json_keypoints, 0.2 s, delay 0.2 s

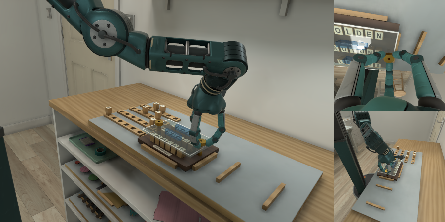R 196 -468 86, -1 0 -100, -85 -52 1, 22, tips 0 -20 152, 16 9 152, -17 10 153. Base. Camera -396 -437 402, 92 11 -37, 14 -99 6
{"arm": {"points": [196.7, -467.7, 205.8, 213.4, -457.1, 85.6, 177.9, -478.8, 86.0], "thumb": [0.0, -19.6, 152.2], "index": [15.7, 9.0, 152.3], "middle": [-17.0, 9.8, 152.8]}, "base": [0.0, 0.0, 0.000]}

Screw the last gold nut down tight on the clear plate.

{"arm": {"points": [196.6, -466.3, 206.6, 208.6, -471.5, 86.6, 183.7, -462.3, 86.7], "thumb": [0.0, -11.6, 148.7], "index": [6.1, 3.6, 147.1], "middle": [-5.3, 2.8, 146.5]}}
